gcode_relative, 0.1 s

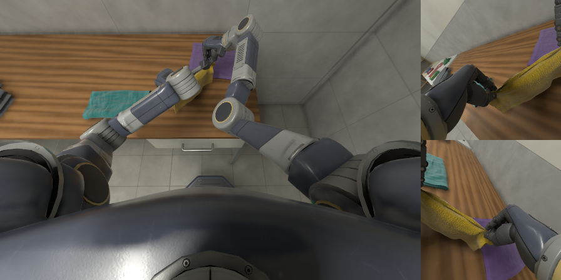R 661 11 946, 7 21 -98, 62 76 20, 0, tips 16 36 125, 21 52 126, 4 49 125, -12 47 122, -28 49 109. L 511 151 946, 20 9 -98, -72 -66 -20, 1, tips 13 -36 124, 22 -51 126, 5 -53 127, -12 -47 121, -27 -49 110. Base. Head 0 69. Camera 91 -1 1445, 36 0 -93, 0 -100 0

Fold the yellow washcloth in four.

T1 G91 G1 X-0.4 Y10.6 Z-0.2 A0.0 B0.0 C-0.2 S0.0
T2 G91 G1 X0.1 Y11.4 Z-0.5 A0.0 B0.0 C-0.4 S0.0
